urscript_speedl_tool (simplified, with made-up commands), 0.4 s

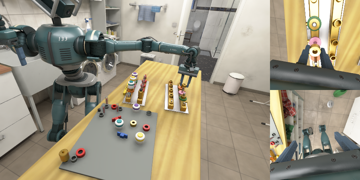R -508 231 550, 0 100 0, -100 0 5, 110. L 341 416 772, 0 100 0, -89 0 45, 30. Base. Camera 1383, 3 52 85, 100 -6 0

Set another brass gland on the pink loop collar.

right: speedl(in_tool([0.000, 0.000, 0.000, 0.00, 0.00, 0.00]), a=5)
right: rq_move(0)
left: speedl(in_tool([0.000, 0.001, 0.019, 0.00, 0.00, 0.00]), a=5)
left: rq_move(255)
set_base([0.000, 0.000, 0.000])
